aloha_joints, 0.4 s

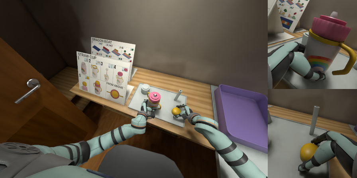R joints 11 42 -29 117 32 -61 95, 453 -177 26, 17 53 -83, 95 -31 0, 71, tips 12 -3 105, 17 80 107, 4 82 105. L joints 14 12 -48 103 -24 -63 148, 458 -16 35, 56 -67 -49, -77 -64 0, 64, tips 13 -2 105, 18 -79 106, 4 -79 105. Torso joints 240. Base. Head 14 44. Camera 137 18 599, 60 17 -78, 23 -97 -3
[0.250, 0.201, -0.845, 1.791, -0.423, -1.093, 2.585, 0.80, 0.013, -0.002, 0.105, 0.018, -0.079, 0.106, 0.004, -0.079, 0.105, 0.197, 0.738, -0.508, 2.044, 0.557, -1.060, 1.660, 0.88, 0.012, -0.003, 0.105, 0.017, 0.080, 0.107, 0.004, 0.082, 0.105, 0.240, 0.000, 0.000, 0.000, 0.238, 0.773]

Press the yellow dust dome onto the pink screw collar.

[0.251, 0.201, -0.844, 1.789, -0.419, -1.092, 2.584, 0.61, 0.016, -0.037, 0.099, 0.017, -0.054, 0.105, 0.004, -0.066, 0.104, 0.197, 0.738, -0.508, 2.044, 0.558, -1.060, 1.660, 0.78, 0.013, 0.003, 0.105, 0.017, 0.083, 0.106, 0.004, 0.075, 0.105, 0.240, 0.000, 0.000, 0.000, 0.235, 0.773]
